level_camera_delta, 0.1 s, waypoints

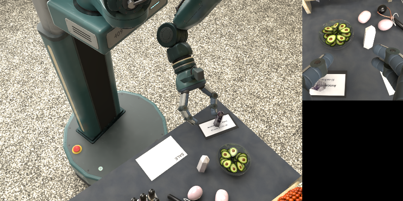R 134 616 391, 35 52 -78, -91 0 -41, 47, tips 0 -31 122, 10 30 123, -10 30 123. Camera 731, 0 81 58, 100 0 0

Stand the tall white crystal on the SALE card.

R469506471505496503501t500500500i500500500m500500500
